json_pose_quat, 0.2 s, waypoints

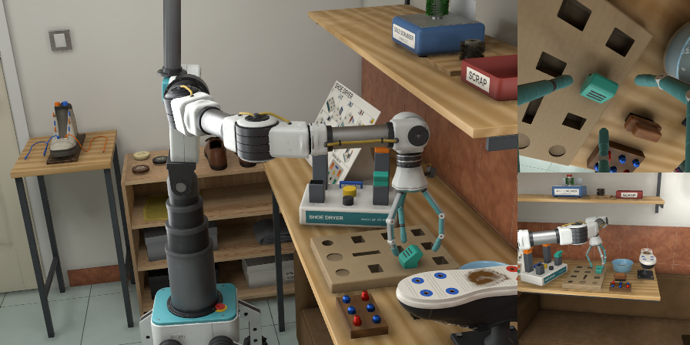R 603 -572 86, 2 -17 -98, 9 -98 17, 96, tips 0 -55 199, 47 27 199, -47 27 199. Base. Camera 203 -1986 888, 2 92 -38, 100 -5 -5
{"arm": {"position": [0.603, -0.572, 0.086], "rotation": [0.088, 0.995, 0.046, 0.004], "gripper": 0.096, "thumb": [0.000, -0.055, 0.199], "index": [0.047, 0.027, 0.199], "middle": [-0.047, 0.027, 0.199]}, "base": [0.000, 0.000, 0.000]}

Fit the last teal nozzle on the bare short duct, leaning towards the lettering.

{"arm": {"position": [0.604, -0.586, 0.059], "rotation": [0.105, 0.993, 0.050, 0.006], "gripper": 0.097, "thumb": [0.000, -0.054, 0.199], "index": [0.048, 0.027, 0.199], "middle": [-0.047, 0.028, 0.199]}}
